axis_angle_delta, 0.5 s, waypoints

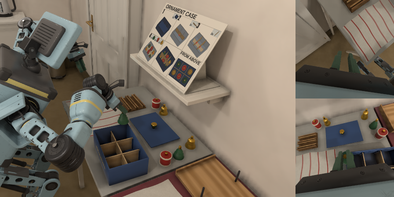R 502 -327 959, 63 1 -78, 4 -100 1, 11. L 450 224 931, 25 -33 -91, -75 -66 3, 22. Base. Camera 147 -1172 1587, 42 74 -52, 89 -46 7

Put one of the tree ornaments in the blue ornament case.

right position: -2.5 -3.6 -0.7; rotation: 0.26 0.67 -0.69 2.1; gripper: 0.0
left position: 0.0 0.0 0.0; rotation: 0.89 0.31 0.34 0.1
